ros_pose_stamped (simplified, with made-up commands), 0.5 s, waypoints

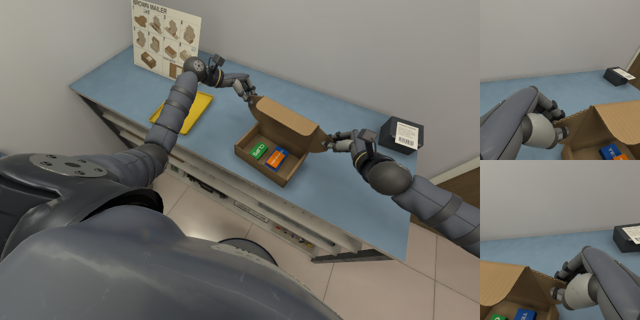R 542 -66 970, 22 69 -69, 96 -27 4, 0, tips 15 37 125, 21 52 126, 4 52 126, -12 52 122, -27 52 110. L 609 221 970, -11 -72 -69, -98 18 -4, 0, tips 15 -38 125, 21 -53 126, 4 -53 126, -13 -51 123, -27 -51 109. Base. Head 26 60. Camera 111 29 1452, 45 22 -87, 44 -90 0
right_pose: {position: {x: 0.5423, y: -0.0664, z: 0.9703}, orientation: {x: -0.727, y: -0.562, z: -0.325, w: 0.226}}
right_gripper: {position: 0.0004}
right_thumb: {thumb_x: 0.0148, thumb_y: 0.0369, thumb_z: 0.1248}
right_index: {index_x: 0.0211, index_y: 0.0522, index_z: 0.1260}
right_middle: {middle_x: 0.0039, middle_y: 0.0523, middle_z: 0.1257}
right_ring: {ring_x: -0.0124, ring_y: 0.0525, ring_z: 0.1217}
right_little: {little_x: -0.0275, little_y: 0.0522, little_z: 0.1095}
left_pose: {position: {x: 0.6087, y: 0.2207, z: 0.9703}, orientation: {x: 0.581, y: -0.712, z: 0.265, w: 0.292}}
left_gripper: {position: 0.0000}
left_thumb: {thumb_x: 0.0148, thumb_y: -0.0381, thumb_z: 0.1248}
left_index: {index_x: 0.0212, index_y: -0.0530, index_z: 0.1256}
left_middle: {middle_x: 0.0037, middle_y: -0.0525, middle_z: 0.1258}
left_ring: {ring_x: -0.0131, ring_y: -0.0512, ring_z: 0.1225}
left_little: {little_x: -0.0273, little_y: -0.0512, little_z: 0.1094}
base: {forward: 0.0000, left: 0.0000, turn_left: 0.000}
head: {pan: 0.455, tilt: 1.047}

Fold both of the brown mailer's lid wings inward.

right_pose: {position: {x: 0.5309, y: -0.0534, z: 0.9692}, orientation: {x: -0.791, y: -0.441, z: -0.380, w: 0.190}}
right_gripper: {position: 0.0000}
right_thumb: {thumb_x: 0.0168, thumb_y: 0.0549, thumb_z: 0.1175}
right_index: {index_x: 0.0200, index_y: 0.0430, index_z: 0.1217}
right_middle: {middle_x: 0.0043, middle_y: 0.0477, middle_z: 0.1232}
right_ring: {ring_x: -0.0119, ring_y: 0.0469, ring_z: 0.1205}
right_little: {little_x: -0.0273, little_y: 0.0496, little_z: 0.1094}
left_pose: {position: {x: 0.5863, y: 0.2183, z: 0.9691}, orientation: {x: 0.686, y: -0.591, z: 0.335, w: 0.260}}
left_thumb: {thumb_x: 0.0169, thumb_y: -0.0569, thumb_z: 0.1179}
left_index: {index_x: 0.0207, index_y: -0.0450, index_z: 0.1219}
left_middle: {middle_x: 0.0045, middle_y: -0.0470, middle_z: 0.1228}
left_ring: {ring_x: -0.0122, ring_y: -0.0467, ring_z: 0.1208}
left_little: {little_x: -0.0271, little_y: -0.0496, little_z: 0.1096}
head: {pan: 0.454, tilt: 1.036}
